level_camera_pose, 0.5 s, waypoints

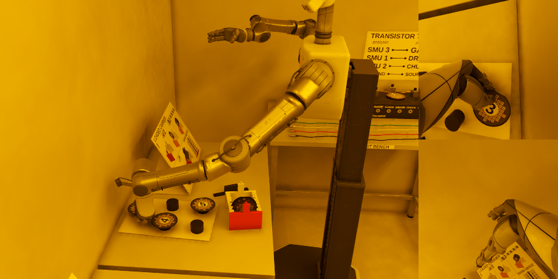R 51 440 1979, -55 8 -83, -84 -4 55, 104, tips 9 -10 133, 25 112 135, 7 113 135, -11 113 131. L -286 972 1331, -32 70 63, -32 -71 63, 5, tips 16 -36 134, 25 -57 135, 7 -57 135, -11 -43 71. Base. Camera 1859, 0 44 90, 100 1 0
R513610745445508417416496555104t500500500i500500500m500500500r500500500 L429743583468570563468429563005t500500500i500500500m500500500r500500500 B500500500

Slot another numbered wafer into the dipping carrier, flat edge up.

L429730583468571562466430563000t500492498i499505498m500503498r500500498
